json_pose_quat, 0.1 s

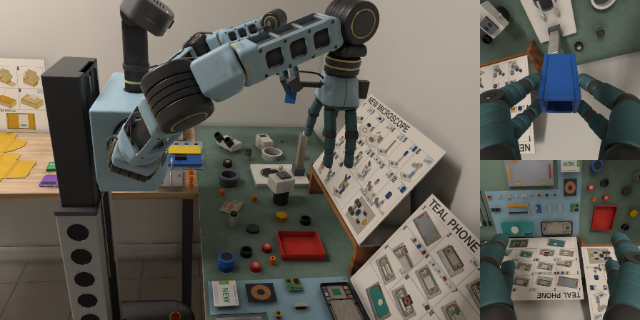R 439 -353 1230, 0 0 -100, 0 100 0, 112, tips 19 -66 131, 19 66 131, -19 66 131, -19 -66 131. L 531 299 1147, 37 -10 -92, 28 96 1, 37, tips 18 26 130, 19 -27 131, -19 -27 131, -19 26 131. Base. Camera 184 -1004 1530, 13 88 -46, 99 -11 7
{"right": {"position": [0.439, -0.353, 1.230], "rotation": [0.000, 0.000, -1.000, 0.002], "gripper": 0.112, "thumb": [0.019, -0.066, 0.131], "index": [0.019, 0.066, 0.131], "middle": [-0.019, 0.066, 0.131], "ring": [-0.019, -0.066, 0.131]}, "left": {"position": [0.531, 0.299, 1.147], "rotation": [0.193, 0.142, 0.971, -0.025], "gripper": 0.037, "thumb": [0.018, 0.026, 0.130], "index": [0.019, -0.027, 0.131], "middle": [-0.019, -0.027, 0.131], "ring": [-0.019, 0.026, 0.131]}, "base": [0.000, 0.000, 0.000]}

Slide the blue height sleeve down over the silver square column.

{"right": {"position": [0.442, -0.357, 1.227], "rotation": [0.000, 0.000, -1.000, 0.000]}, "left": {"position": [0.534, 0.295, 1.147], "rotation": [0.192, 0.142, 0.971, -0.024], "gripper": 0.022, "thumb": [0.018, 0.011, 0.126], "index": [0.019, -0.003, 0.123], "middle": [-0.019, -0.003, 0.123], "ring": [-0.019, 0.004, 0.123]}, "base": [-0.005, 0.002, 0.020]}
